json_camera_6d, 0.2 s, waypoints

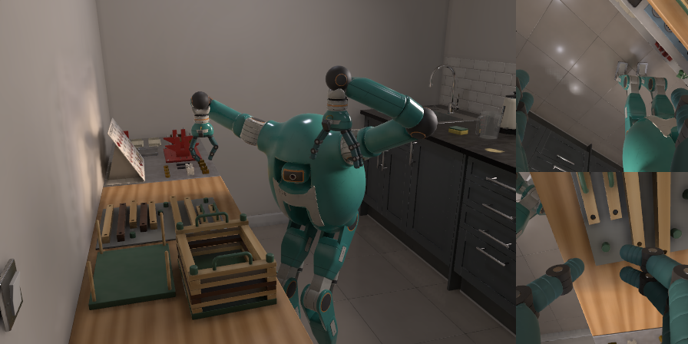R -223 -62 1877, 2 95 32, -100 5 -8, 33, tips 0 -25 145, 12 25 147, -12 25 147. L 230 -40 1351, 2 95 31, -80 -17 57, 126, tips 0 75 145, 12 -74 147, -12 -74 147. Base. Camera 1552, -2 -95 -31
{"right": {"position": [-0.223, -0.062, 1.877], "rotation": [0.090, 0.315, -0.945, -0.996, 0.052, -0.078], "gripper": 0.033, "thumb": [0.000, -0.025, 0.145], "index": [0.012, 0.025, 0.147], "middle": [-0.012, 0.025, 0.147]}, "left": {"position": [0.230, -0.040, 1.351], "rotation": [-0.599, 0.255, -0.759, -0.801, -0.173, 0.574], "gripper": 0.126, "thumb": [0.000, 0.075, 0.145], "index": [0.012, -0.074, 0.147], "middle": [-0.012, -0.074, 0.147]}, "base": [0.000, 0.000, 0.000]}

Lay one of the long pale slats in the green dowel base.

{"right": {"position": [-0.223, -0.062, 1.878], "rotation": [0.090, 0.313, -0.945, -0.996, 0.050, -0.078], "gripper": 0.033, "thumb": [0.000, -0.026, 0.145], "index": [0.012, 0.025, 0.146], "middle": [-0.012, 0.025, 0.146]}, "left": {"position": [0.230, -0.040, 1.352], "rotation": [-0.599, 0.255, -0.759, -0.801, -0.172, 0.574], "gripper": 0.126, "thumb": [0.000, 0.075, 0.145], "index": [0.012, -0.074, 0.147], "middle": [-0.012, -0.074, 0.147]}, "base": [0.003, -0.004, 0.074]}
